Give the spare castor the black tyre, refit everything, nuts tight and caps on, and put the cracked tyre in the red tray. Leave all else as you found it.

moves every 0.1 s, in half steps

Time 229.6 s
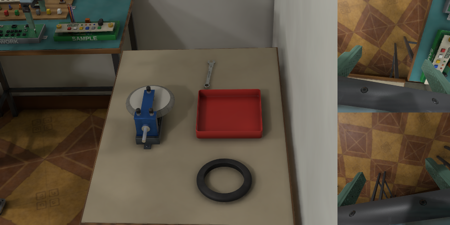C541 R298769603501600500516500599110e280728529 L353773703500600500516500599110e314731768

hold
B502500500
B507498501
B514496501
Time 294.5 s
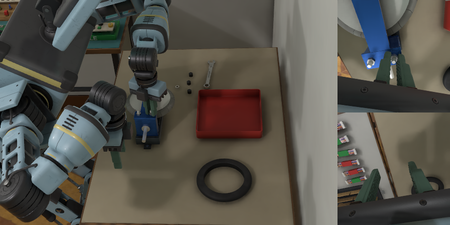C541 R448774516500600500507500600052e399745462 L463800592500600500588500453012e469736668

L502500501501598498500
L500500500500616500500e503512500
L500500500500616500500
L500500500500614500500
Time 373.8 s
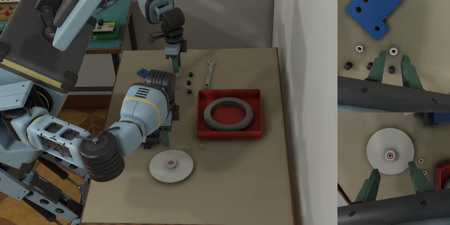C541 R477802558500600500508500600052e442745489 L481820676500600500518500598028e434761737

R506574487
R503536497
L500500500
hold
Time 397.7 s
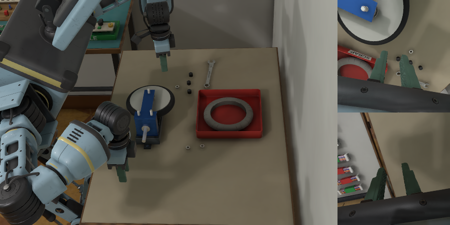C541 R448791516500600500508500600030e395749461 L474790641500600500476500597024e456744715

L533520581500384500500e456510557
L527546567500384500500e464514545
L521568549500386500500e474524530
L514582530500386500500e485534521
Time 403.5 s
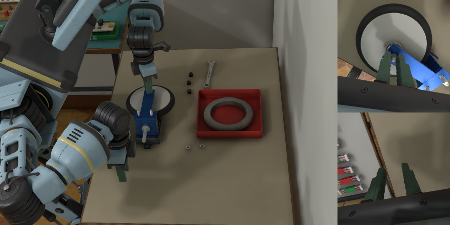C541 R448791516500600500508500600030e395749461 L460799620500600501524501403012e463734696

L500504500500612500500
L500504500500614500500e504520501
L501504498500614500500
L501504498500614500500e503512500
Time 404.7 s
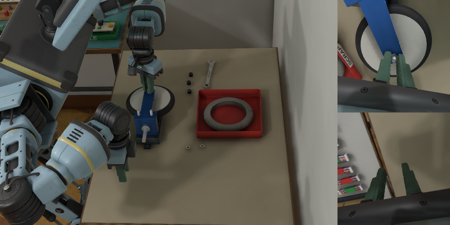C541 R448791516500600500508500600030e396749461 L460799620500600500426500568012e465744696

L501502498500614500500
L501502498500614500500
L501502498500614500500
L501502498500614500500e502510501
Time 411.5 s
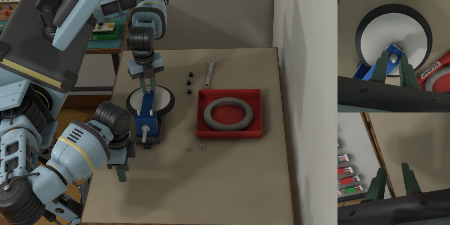C541 R448791516500600500508500600030e395749461 L460800620500600501588500547022e466749696

L500500500500384500500
L499500502500384500500e499492502
L500500500500386500500
L500500500500384500500e497482503
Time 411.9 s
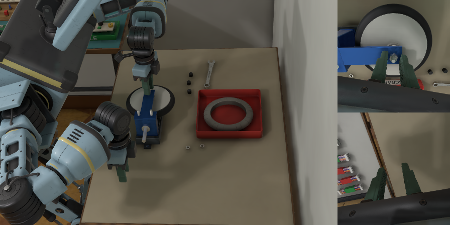C541 R448791516500600500508500600030e396749461 L460800620500600501520499598022e466748696

L500500500500384500500
L500500500500386500500
L500500500500386500500
L500500500500384500500e499488502
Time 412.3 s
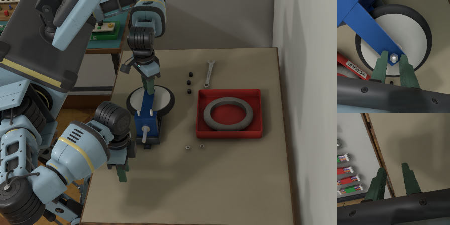C541 R448791516500600500508500600030e395749461 L460800620500600500438499578022e465745696

L500500500500386500500
L500500500500386500500e497486500
L500500500500386500500
L500500500500386500500e497484497
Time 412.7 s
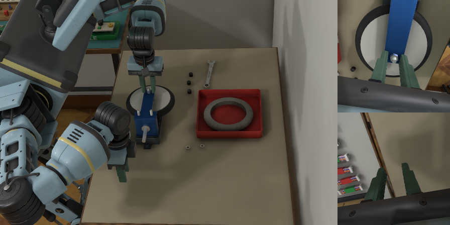C541 R448791516500600500508500600030e395749461 L460800620500600500400500502022e465742696

L500500500500386500500
L500500500500386500500
L500500500500386500500e496480499
L500500500500386500500
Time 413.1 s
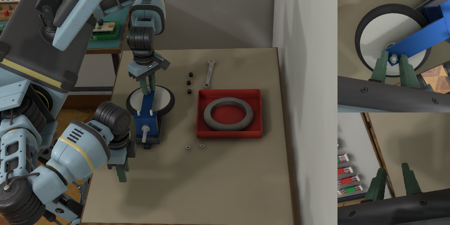C541 R448791516500600500508500600030e396749461 L460800620500600500433500425022e464739696

L500498500500384500500
L500498500500384500500
L500500500502384501500e497482497
L500502500502384501500
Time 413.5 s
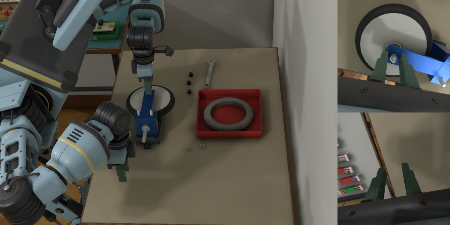C541 R448791516500600500508500600030e396749461 L460800620500600500514500401022e464735696

L500500500501400498478
L499500502500482500500
L500500500500568500500e502506501
L500500500500608500500
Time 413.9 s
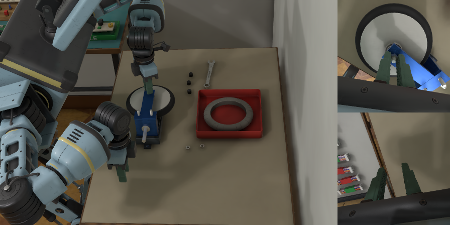C541 R448791516500600500508500600030e396749461 L460800620500600500530500405012e463734696

L500500500500614500500
L500500500500616500500e503514503
L500500500500616500500
L500500500500614500500
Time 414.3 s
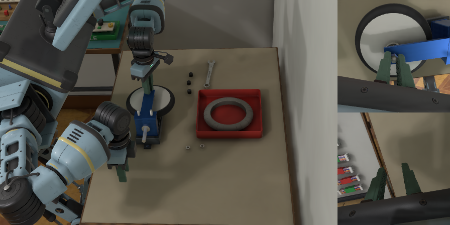C541 R448791516500600500508500600030e395749461 L460800620500600501446500416012e464738696

L500500500500614500500
L500500500500616500500e503514500
L500500500500614500500
L500500500500614500500e502510501
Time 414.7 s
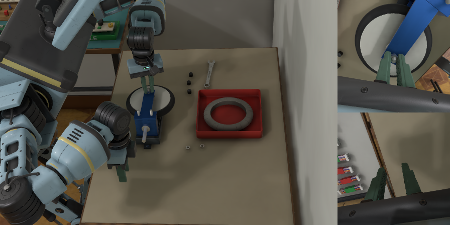C541 R448791516500600500508500600030e395749461 L460800620500600501401500487012e465742696

L500500500500614500500
L500500500500614500500
L500500500500616500500e502510501
L500500500500616500500
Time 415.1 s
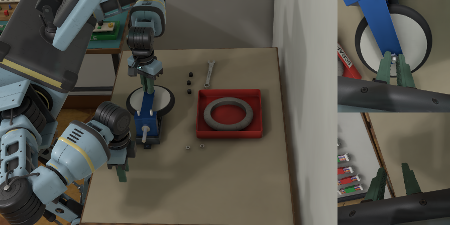C541 R448791516500600500508500600030e395749461 L459800620500600500426500567012e465744696

L500500500500614500500
L500500500500614500500e501508498
L500500500500614500500
L500500500500616500500
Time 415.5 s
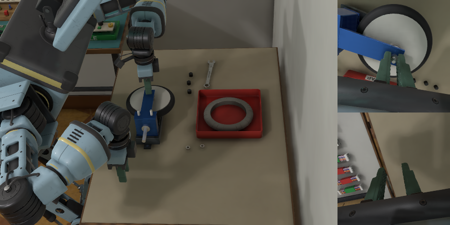C541 R448791516500600500508500600030e396750461 L459800620500600500503500600012e466747696

L500500500500616500500e501512498
L500500500500616500500
L500500500500614500500e500504500
L500500500500616500500
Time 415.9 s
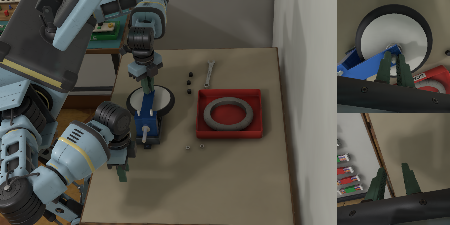C541 R448791516500600500508500600030e396749461 L460800620500600500579500561012e466749696

L500500500500606500500
L501500498500566500500
L501500498500524500500
hold
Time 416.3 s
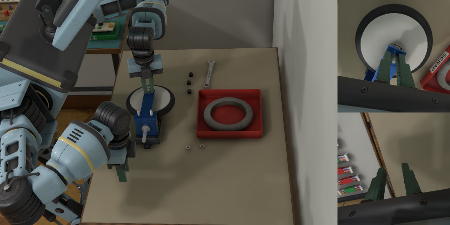C541 R448791516500600500508500600030e395749461 L460800620500600500599500514012e466751696

hold
L500500500500452500510
L500500500500402500500e499486502
L500500500500386500500
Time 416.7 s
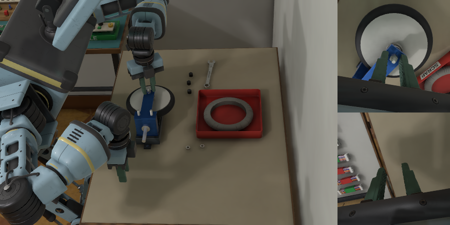C541 R448791516500600500508500600030e395749461 L460800620500600500587500549022e466750696

L500498500500386500500
L500500500500386500500e499488502
L500500500500386500500
L500500500500384500500
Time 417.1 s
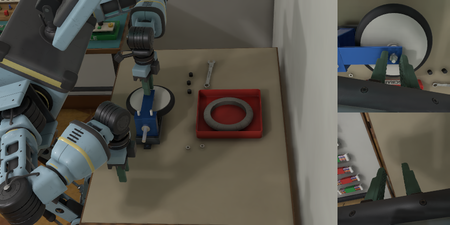C541 R448791516500600500508500600030e395749461 L460800620500600500519499598022e466747696

L500502500499386502500e497486503
L500500500500384500500
L500498500500386500500
L500500500500386500500
